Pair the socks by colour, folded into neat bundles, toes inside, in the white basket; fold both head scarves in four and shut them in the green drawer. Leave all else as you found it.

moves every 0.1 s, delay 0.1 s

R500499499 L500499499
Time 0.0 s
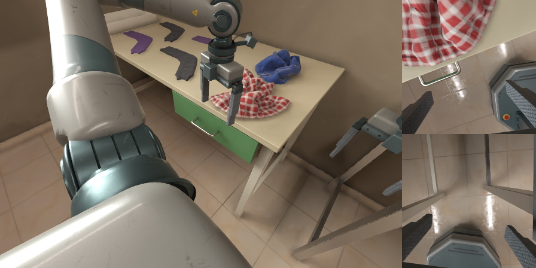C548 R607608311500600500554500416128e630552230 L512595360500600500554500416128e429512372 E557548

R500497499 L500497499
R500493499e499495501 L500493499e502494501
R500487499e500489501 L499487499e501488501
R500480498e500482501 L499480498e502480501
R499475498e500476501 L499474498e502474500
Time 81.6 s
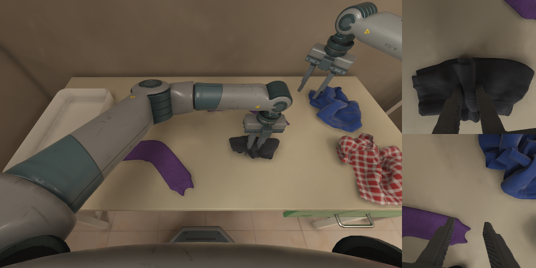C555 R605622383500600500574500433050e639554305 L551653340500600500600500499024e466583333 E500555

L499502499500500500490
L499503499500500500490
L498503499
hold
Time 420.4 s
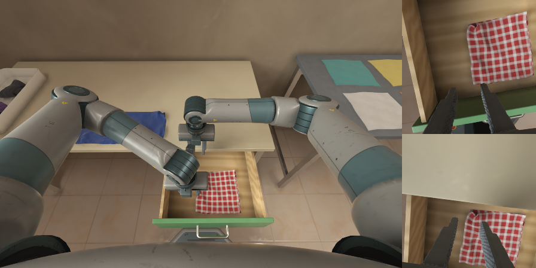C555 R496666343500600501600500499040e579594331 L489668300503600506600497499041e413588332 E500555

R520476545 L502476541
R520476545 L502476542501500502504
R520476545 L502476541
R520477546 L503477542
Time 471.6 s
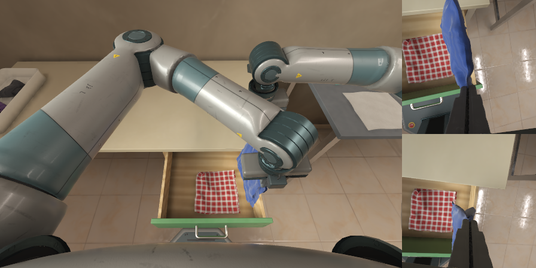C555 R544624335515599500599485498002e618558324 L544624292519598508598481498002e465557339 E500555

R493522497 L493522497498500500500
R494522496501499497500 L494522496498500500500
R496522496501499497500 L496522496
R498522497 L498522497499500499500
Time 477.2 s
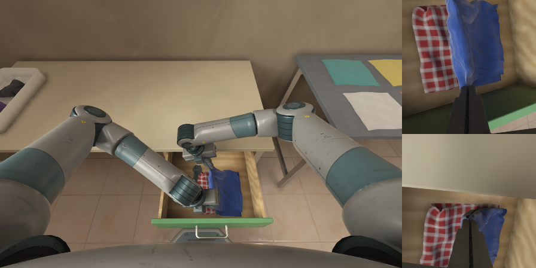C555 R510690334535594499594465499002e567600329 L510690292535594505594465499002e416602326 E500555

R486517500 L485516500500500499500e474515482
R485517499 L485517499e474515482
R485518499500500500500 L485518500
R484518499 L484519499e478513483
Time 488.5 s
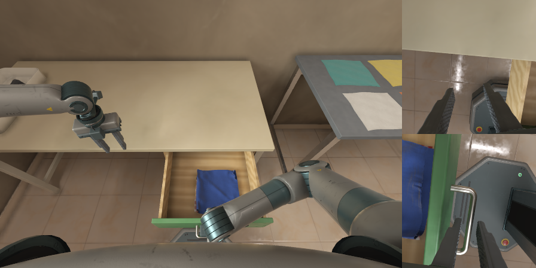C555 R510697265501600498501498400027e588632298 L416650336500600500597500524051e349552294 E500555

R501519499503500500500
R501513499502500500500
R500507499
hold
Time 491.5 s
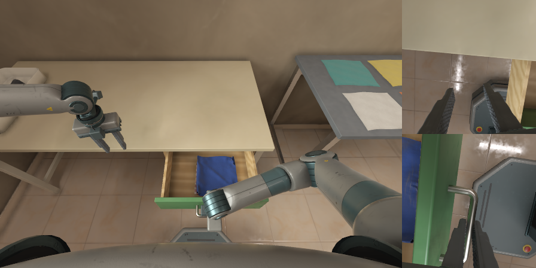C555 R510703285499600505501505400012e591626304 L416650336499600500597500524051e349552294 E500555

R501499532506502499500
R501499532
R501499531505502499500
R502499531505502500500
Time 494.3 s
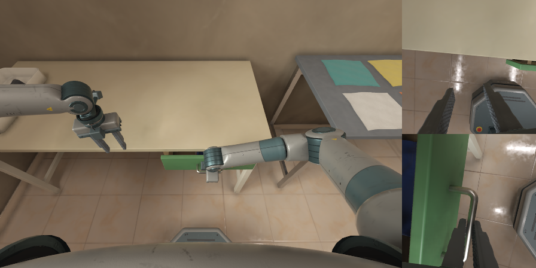C555 R510703334499598522501522402012e592612316 L416650336500600500597500524051e349552294 E500555

hold
R503499508
R503499509
R503499511
R503499512
R503499512
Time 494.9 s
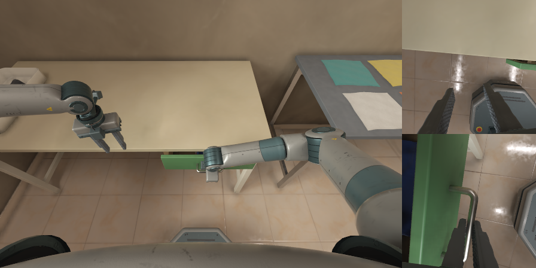C555 R510703335499598522501522402012e591612317 L416650336500600500597500524051e349552294 E500555

R503499512
R503499512
R503499512
R503499512
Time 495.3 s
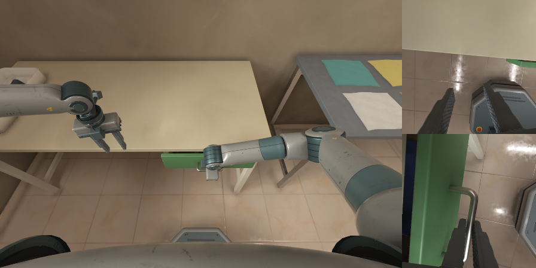C555 R510703336499598522501522402012e591612317 L416650336500600500597500524051e349552294 E500555

R503499511
R503499511
R503499512
R503499512
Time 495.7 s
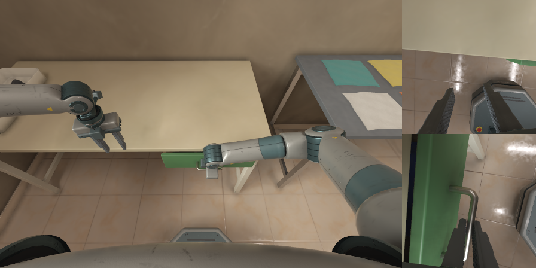C555 R510703337499598522501522402012e591611317 L416650336499600500597500524051e349552294 E500555

R503499512
R503499512
R503499512
R503499512e497496504
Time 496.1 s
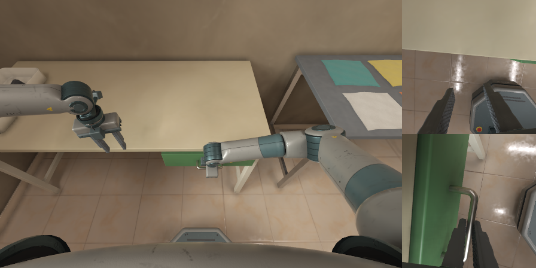C555 R510703339499598522501522402012e591611318 L416650336500600500597500524051e349552294 E500555

R503499511
R503499511
R503499512
R503499512
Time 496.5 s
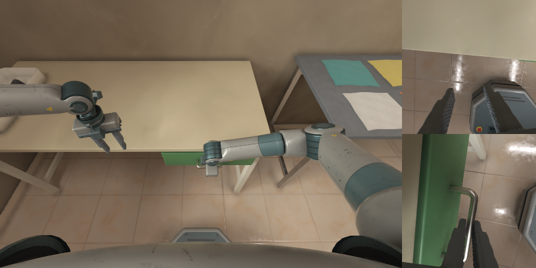C555 R510703340499598522501522402012e591610319 L416650336499600500597500524051e349552294 E500555

R503499512
R503499512
R503499512
R503499512
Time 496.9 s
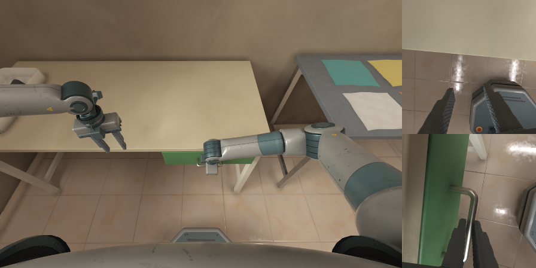C555 R510703342499598522501522402012e590609319 L416650336499600500597500524051e349552294 E500555

R503499513
R503499514
R501500500500500500500
hold
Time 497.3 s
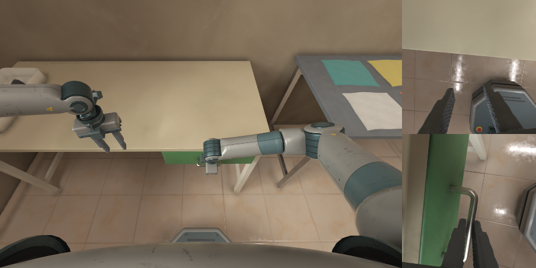C555 R510703342499598522501522402012e590609320 L416650336499600500597500524051e349552295 E500555

hold
hold
hold
hold
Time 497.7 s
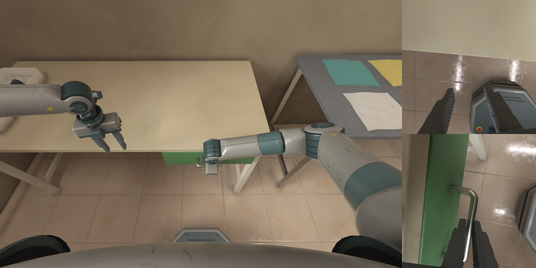C555 R510703341499598521501521402012e590609318 L416650336499600500597501524051e349552294 E500555

R501500501500500500510
hold
hold
hold
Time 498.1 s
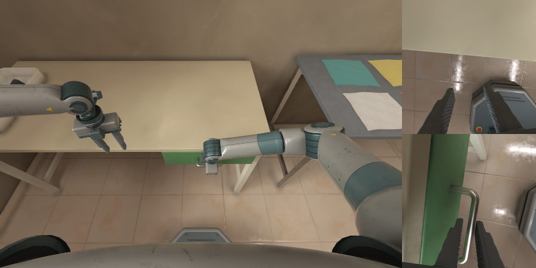C555 R510703342499598521501521402022e590609319 L416650336499600500597501524051e349552293 E500555

hold
R501499499501500500492
hold
hold
R500499499500500500514
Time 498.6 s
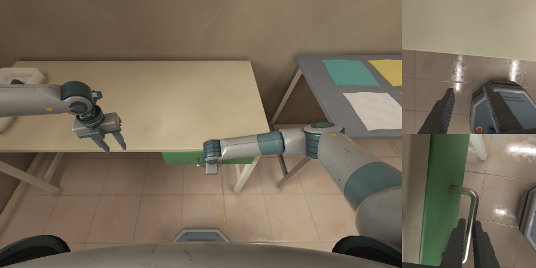C555 R510703342499598522501522402014e590609319 L416650336499600500597501524051e349552293 E500555

hold
hold
hold
R501499499
R501493498
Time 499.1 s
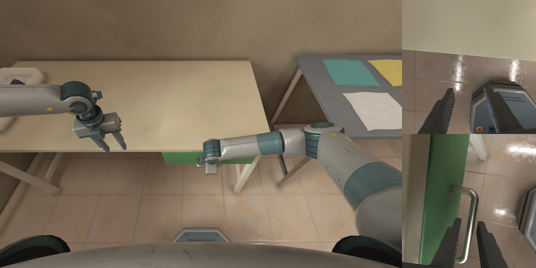C555 R510703342499598522501522402028e590609319 L416650336499600500597501524051e349552293 E500555

R501482495
R501473494
R502468492500500500503
R502465490
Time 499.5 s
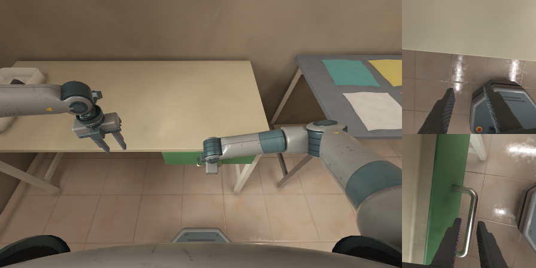C555 R510698340499598522501522402029e591608319 L416650336500600500597501524051e349552293 E500555

R504463487
R505463485500501500500
R506463483499501500503
R506462483
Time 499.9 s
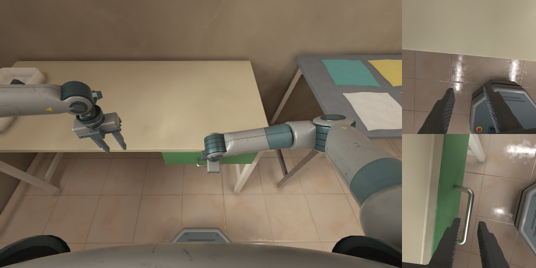C555 R511686337499598522501522402034e594604321 L416650336500600500597500524051e349552293 E500555

R506462483499501500504e506482508
R513462483499498499500e513479506
R524462483497493499504e525473503
R534463483496489499500
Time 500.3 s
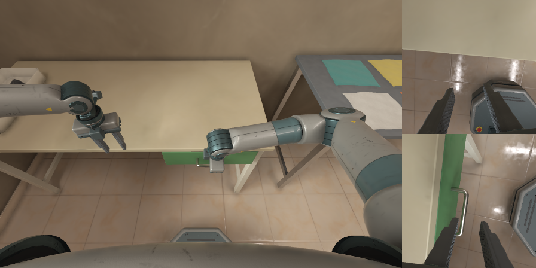C555 R512675332499598521501521402038e597598323 L416650336500600500597500524051e349552293 E500555

R539463483495487499504
R541463482494486499500
R541462482494486499504
R541462483494486499500
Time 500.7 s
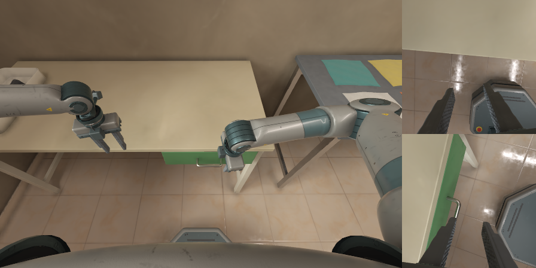C555 R525662326498599516516516403050e609588321 L416650336500600500597501524051e349552293 E500555

R541463483494486499500
R533470485495488499500
hold
R509492495
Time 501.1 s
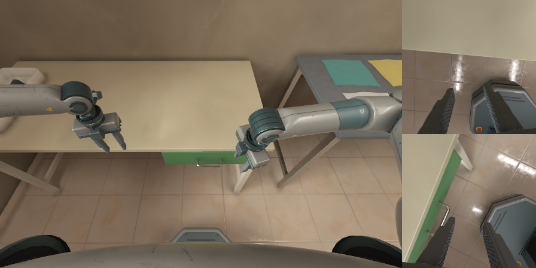C555 R537651321496599509530510405050e623577317 L416650336499600500597501524051e349552293 E500555

hold
hold
hold
R501499499 E503499
E520491
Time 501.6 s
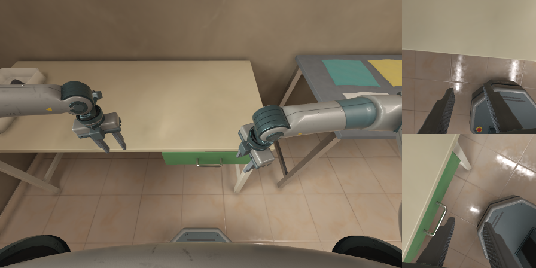C555 R538650321497600508532509406050e625575315 L416650336499600500597501524051e349552293 E500555

E550478
E585462
E612450
E625445
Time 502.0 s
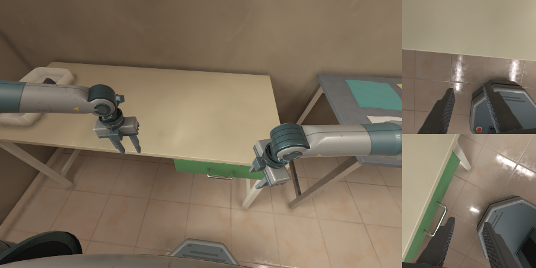C551 R553652312498600509515509402050e637577292 L435651347499600500600501507051e361554317 E510551

E620447
E597457
E562472
hold
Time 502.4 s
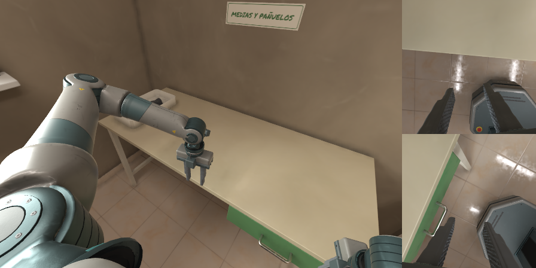C538 R585656273503600509466509407050e650581214 L499656361500600500591501458051e421558370 E539538

hold
hold
hold
hold
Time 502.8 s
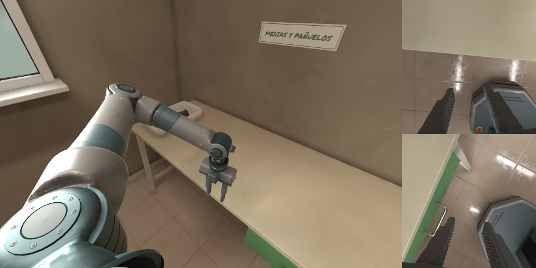C535 R590657263504600508456509411050e647583198 L514657360500600500586501448051e436559377 E545535

hold
hold
hold
hold
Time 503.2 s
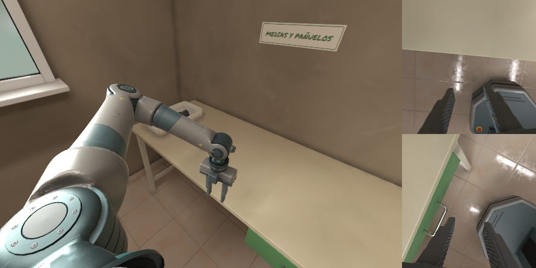C535 R590657262504600508456509411050e647583198 L514657360500600500586501448051e437559377 E545535

hold
hold
hold
hold
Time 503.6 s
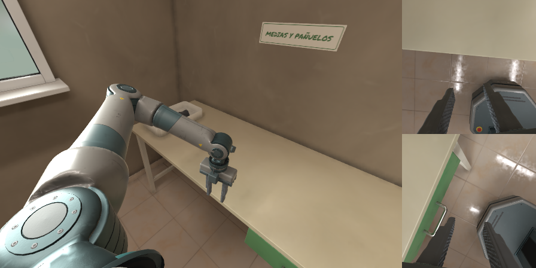C535 R590657262504600508456509411050e647583198 L514657360500600500586501448051e437559377 E545535

done
